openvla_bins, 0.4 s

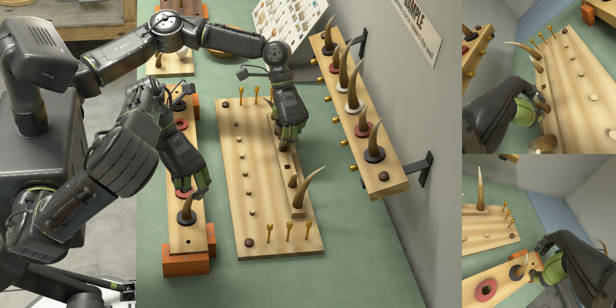R -88 68 1271, -1 73 68, 72 48 -50, 38, tips 15 20 124, 24 73 125, 6 73 125, -10 40 66, -21 39 60. L 136 -40 1548, -2 72 69, -35 -65 67, 9, tips 15 -35 124, 23 -59 126, 5 -60 125, -10 -40 60, -21 -39 54. Base. Camera 1089, 2 -73 -69

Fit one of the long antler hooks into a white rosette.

185 102 120 132 136 132 100 128 128 128 128 128 128 128 128 128 128 128 128 128 128 128 129 107 108 128 128 128 0 128 128 128 128 128 128 128 128 128 127 127 126 128 127 126 128 128 128
